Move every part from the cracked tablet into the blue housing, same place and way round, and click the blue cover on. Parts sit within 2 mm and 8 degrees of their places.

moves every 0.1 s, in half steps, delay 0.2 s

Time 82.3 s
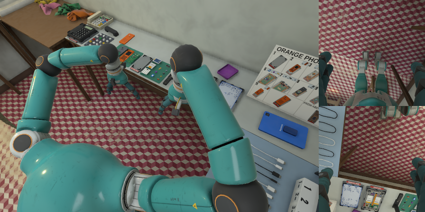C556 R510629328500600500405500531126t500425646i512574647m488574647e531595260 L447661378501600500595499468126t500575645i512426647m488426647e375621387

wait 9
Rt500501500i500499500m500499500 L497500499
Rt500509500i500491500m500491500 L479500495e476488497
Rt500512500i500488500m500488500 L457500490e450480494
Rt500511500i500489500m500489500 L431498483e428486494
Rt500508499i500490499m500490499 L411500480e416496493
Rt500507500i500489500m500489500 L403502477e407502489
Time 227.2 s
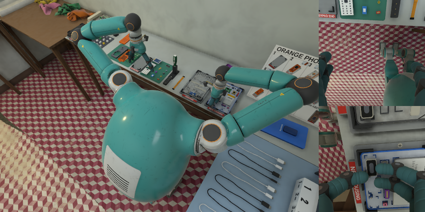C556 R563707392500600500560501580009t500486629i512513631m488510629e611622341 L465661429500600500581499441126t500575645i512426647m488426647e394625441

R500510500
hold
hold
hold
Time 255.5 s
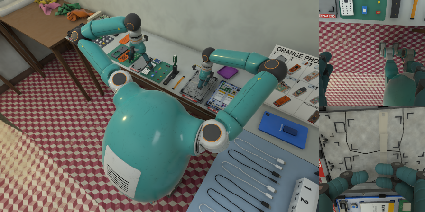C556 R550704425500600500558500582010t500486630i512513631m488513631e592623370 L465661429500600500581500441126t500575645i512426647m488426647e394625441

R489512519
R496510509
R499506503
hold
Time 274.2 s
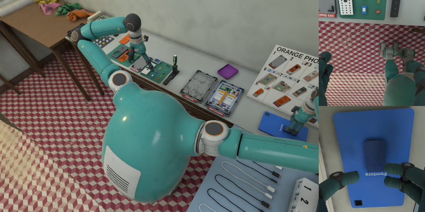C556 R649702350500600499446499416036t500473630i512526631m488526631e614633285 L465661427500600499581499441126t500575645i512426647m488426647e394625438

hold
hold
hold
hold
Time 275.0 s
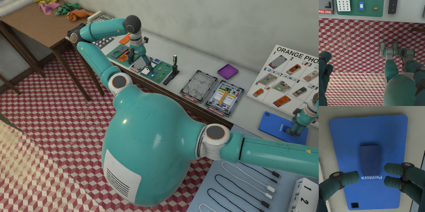C556 R650702348500600499446500416036t500473630i512526631m488526631e614633284 L465661425500600500581499441126t500575645i512426647m488426647e395625437

R499534503
R500528500
R500518500
hold
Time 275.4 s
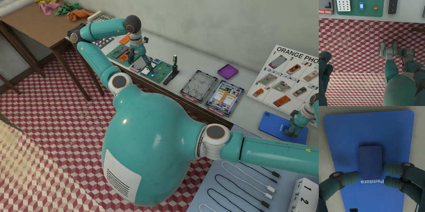C556 R650708348500600499446500416036t500473630i512526631m488526631e615634285 L465661425500600500581499441126t500575645i512426647m488426647e395625437

hold
hold
Rt500506500i500495500m500495500
hold
Ri500495500m500495500
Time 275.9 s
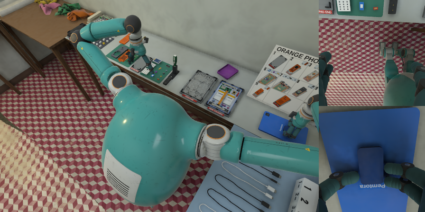C556 R650709348500600499446500416034t500474630i512525631m488525631e615634285 L465661425500600500581499441126t500575645i512426647m488426647e394625437

Rt500500499i500499499m500499499
Rt500502498i500497498m500497498
hold
R500498500t500503499m500497499
R500494500i500498500
R500488500t500504499
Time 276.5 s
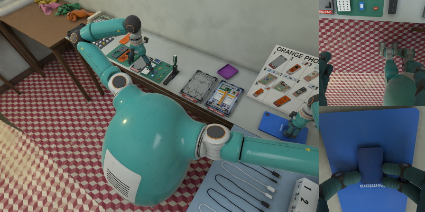C556 R649709348500600499446500416030t500475629i512522630m488522630e615634285 L465661425500600500581499441126t500575645i512426647m488426647e394625437

R500482500t500504498i500497499m500497499
R500472500t500505498i500496499m500496499
R500458500
R487452505t500506497i500495498m500495498
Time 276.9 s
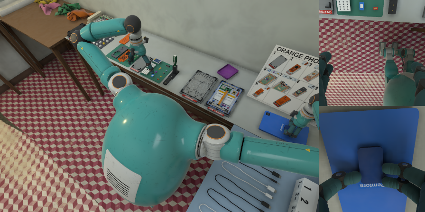C556 R649706348500600499446499416030t500476630i512522631m488522631e615633284 L465661425500600500581499441126t500575645i512426647m488426647e394625437

R464456509t500507497m500494498
R446466516500514500500
R432482521501538502500
R426494522501556502500
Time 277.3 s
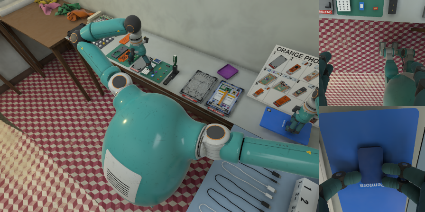C556 R644697350500600500445500416029t500476630i512522631m488522631e614632282 L465661425500600500581499441126t500575645i512426647m488426647e395625437

R425500525500564500500
R427500528500564500500
R430500529501564502500
R431500533501566502500
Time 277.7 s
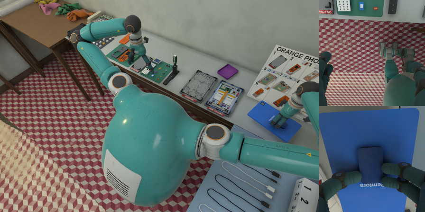C556 R628695355500600500416500446029t500476630i512522631m488522631e614631283 L465661425500600500581499441126t500575645i512426647m488426647e395625437

R431500537499566503500
R432500539499564503500e511494539
R436500542501564502500
R438498545500566500500
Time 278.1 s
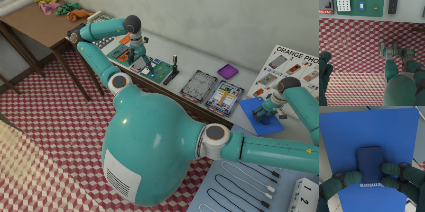C556 R613695362499600500400499491029t500476630i512522631m488522631e616631289 L465661425500600500581500441126t500575645i512426647m488426647e395625437

R439500547500566500500
R442504545500560500500
R448508542501554502500
R460512536501538502500
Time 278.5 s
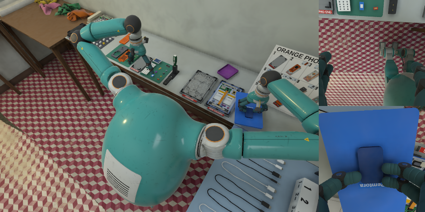C556 R599695372500600500408500539029t500476630i512522631m488522631e618631302 L465661425500600500581500441126t500575645i512426647m488426647e395625437

R472518525501518502500
R483518515
R492514506
R496510502
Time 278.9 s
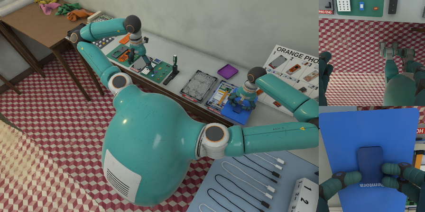C556 R592699379499600500419499559029t500476630i512522631m488522631e619632310 L465661425500600500581499441126t500575645i512426647m488426647e395625437

hold
hold
hold
R491500518502500499500
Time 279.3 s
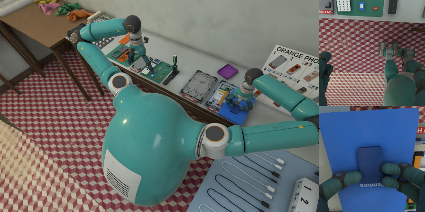C556 R591700380499600500419499559029t500476630i512522631m488522631e619633311 L465661425500600500581499441126t500575645i512426647m488426647e395625437

R481500539
R473498557e495498565
R466500566e490494577
R466502566502500499500e487500576
R471504557
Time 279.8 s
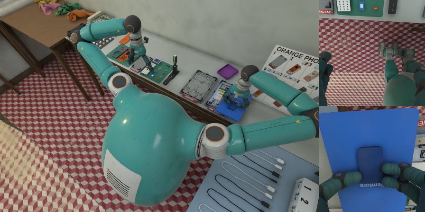C556 R586700389499600501419499559029t500476630i512522631m488522631e618632324 L465661425500600500581500441126t500575645i512426647m488426647e395625437

R480510539502500499500
R488516524
R495514512
R499512503
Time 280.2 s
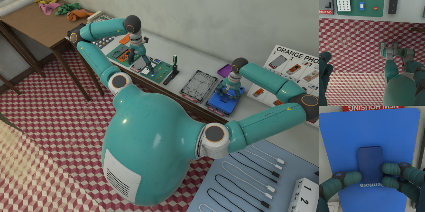C556 R581702400499600502419499559029t500476630i512522631m488522631e616634335 L465661425500600500581500441126t500575645i512426647m488426647e394625437

R500510500
R500508500
hold
hold
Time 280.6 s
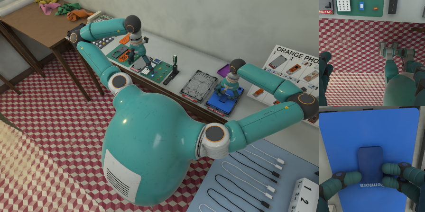C556 R580705401500600502419499559029t500476630i512522631m488522631e616635335 L465661425500600500581499441126t500575645i512426647m488426647e394625437

hold
R500504500
R500508500
R500512500
R500516500
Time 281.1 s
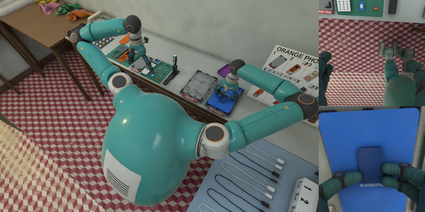C556 R581705401500600502419498559029t500476630i512522631m488522631e616636335 L465661425500600500581499441126t500575645i512426647m488426647e394625437

R500520500
R499522498
R501526497
R501528497
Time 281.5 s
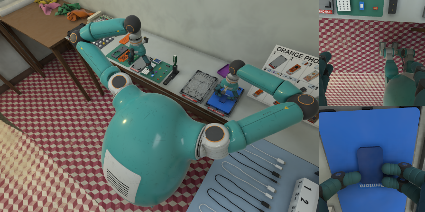C556 R580706401500600503419498559030t500475629i512522630m488522630e617636335 L465661424500600500581499441126t500575645i512426647m488426647e394625437

R501528497
hold
hold
hold
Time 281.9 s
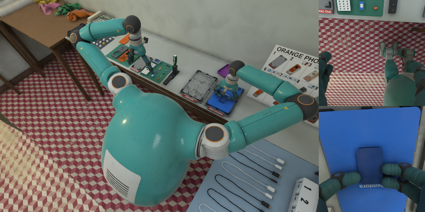C556 R580706401500600503419498558030t500475628i512522629m488522629e617636335 L465661424500600500581499441126t500575645i512426647m488426647e394625437

R501518497t500505499i500496500m500496500
R501510497t500501500i500499500m500499500
R501504497t500499500i500501500m500501500
R502498499t500497500i500503500m500503500
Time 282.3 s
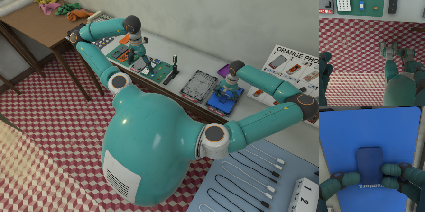C556 R580706401500600503419498558030t500475628i512522629m488522629e617636335 L465661424500600500581499441126t500575645i512426647m488426647e394625437

R502490499t500496500i500504500m500504500
R500484500t500494500i500506500m500507500
R500474500t500495501i500507501m500507501
R498466496t500496501m500506501
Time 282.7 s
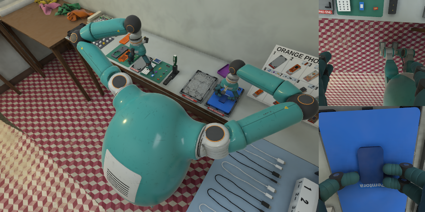C556 R580705401499600502419498559036t500472628i512525629m488525629e617636335 L465661425500600500581499441126t500575645i512426647m488426647e394625437

R489450483i500504501e497470486
R477436469i500502501e497462477
R470430459e496464475
R469434457e495464473
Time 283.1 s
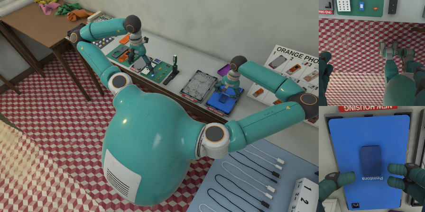C556 R579695398500600502419498558047t500467629i512531630m488531630e616630332 L465661425500600500581499441126t500575645i512426647m488426647e394625437

R475442464e495470478
R479456472
R487476484
hold
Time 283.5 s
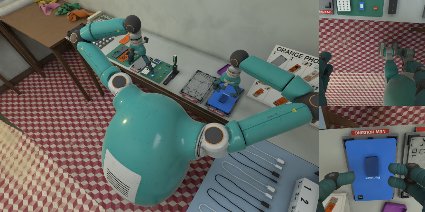C556 R573682390500600502419499558048t500467629i512532630m488531630e615624327 L465661425500600500581499441126t500575645i512426647m488426647e395625437

hold
hold
hold
hold
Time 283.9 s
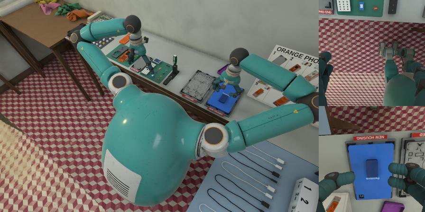C556 R572680389500600502419499558048t500467629i512532630m488531630e615623327 L465661425500600500581499441126t500575645i512426647m488426647e395625437

hold
hold
hold
hold
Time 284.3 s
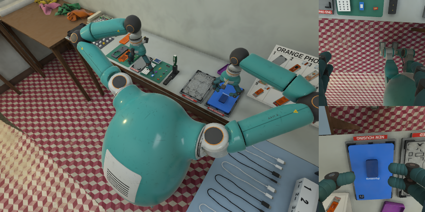C556 R572680389500600502419499558048t500467629i512532630m488531630e615623327 L465661425500600500581499441126t500575645i512426647m488426647e395625437

hold
hold
hold
hold
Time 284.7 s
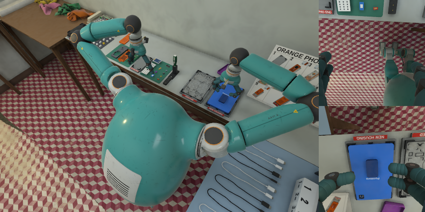C556 R572680389500600502419499558048t500467629i512532630m488531630e615623327 L465661425500600500581499441126t500575645i512426647m488426647e395625437

done
